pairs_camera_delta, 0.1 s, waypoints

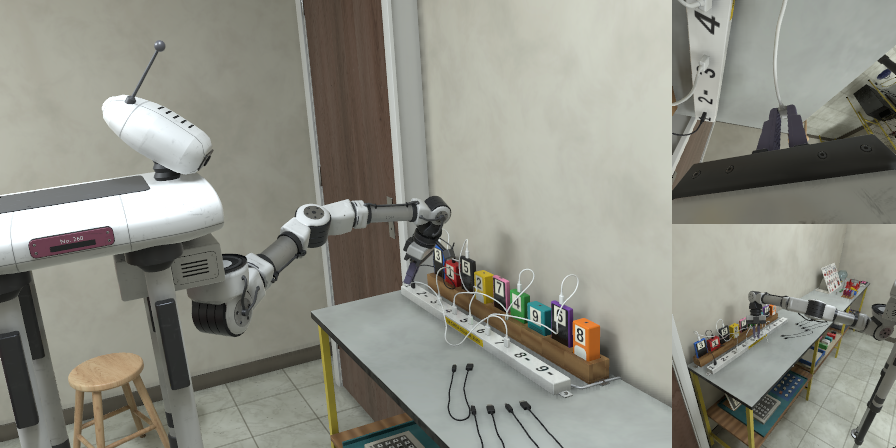R 210 155 1954, -28 86 43, -46 28 -85, 11. Base. Camera 822, -10 -96 -26

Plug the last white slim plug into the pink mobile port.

position x=+55 y=-48 z=-21 rotation rx=-8.4 ry=-5.3 rz=-21.1 grip=-11 | base forward=+0 left=+0 turn_left=+0.0
